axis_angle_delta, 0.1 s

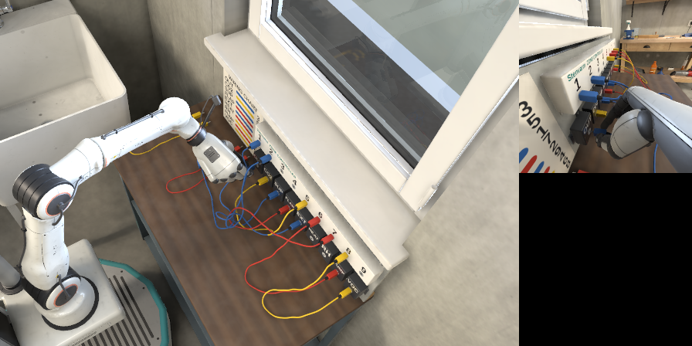R 702 10 76, 59 -5 -81, -10 -100 0, 1, tips 22 51 175, 23 83 177, 9 64 89, -15 61 79, -31 60 72. Base. Camera 226 -631 1248, 35 43 -83, 83 -56 7

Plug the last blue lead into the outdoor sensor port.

position: 0.2 0.0 0.0; gripper: 0.0; thumb: 0.0 0.7 -0.2; index: 0.1 -0.7 -0.2; middle: 0.0 -0.1 0.1; ring: 0.0 0.1 0.0; little: 0.1 0.0 0.0
base: 0.0 0.0 0.0
